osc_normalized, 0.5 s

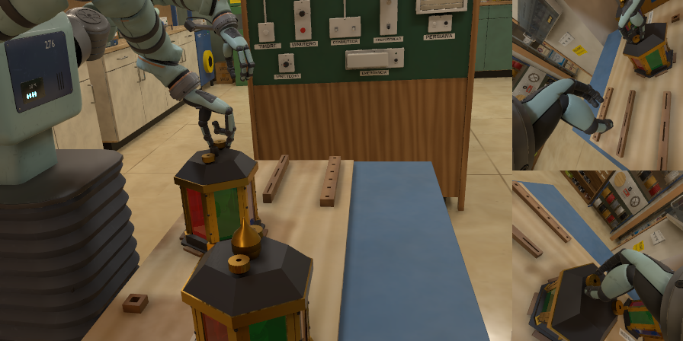R 426 40 203, 0 -1 -100, 100 0 0, 11, tips 13 23 104, 13 55 106, 5 38 58. L 405 312 289, 0 0 -100, -79 61 0, 34, tips 13 -16 104, 20 -62 105, 6 -62 105. Base. Camera 720 -859 491, -23 91 -35, 97 21 -8

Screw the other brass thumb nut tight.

[0.000, 0.000, 0.000, 0.000, 0.000, 0.000, 0.69, -0.101, -0.021, 0.007, 0.078, 0.018, 0.007, 0.000, 0.000, 0.000, 0.000, 0.000, 0.000, 0.000, 0.000, 0.000, 0.16, 0.000, 0.000, 0.000, 0.000, 0.000, 0.000, 0.000, 0.000, 0.000, 0.000, 0.000, 0.000]
